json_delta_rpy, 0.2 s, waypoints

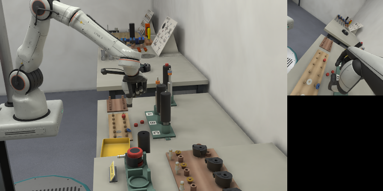R 530 -69 129, 2 4 -100, 18 98 4, 19, tips 24 38 155, 24 95 157, 9 62 105, -14 57 94, -30 55 84. Base. Camera 425 -1483 701, 11 93 -35, 99 -13 -3

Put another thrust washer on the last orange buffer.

{"arm": {"position": {"x": -31.9, "y": -28.0, "z": -32.7}, "rotation": {"roll": 0.0, "pitch": 0.5, "yaw": 6.5}, "thumb": {"thumb_x": 0.1, "thumb_y": 0.0, "thumb_z": 0.0}, "index": {"index_x": 0.0, "index_y": -0.2, "index_z": 0.0}, "middle": {"middle_x": 0.0, "middle_y": 0.0, "middle_z": 0.1}, "ring": {"ring_x": -0.1, "ring_y": 0.0, "ring_z": 0.2}, "little": {"little_x": -0.2, "little_y": 0.1, "little_z": -0.4}}}
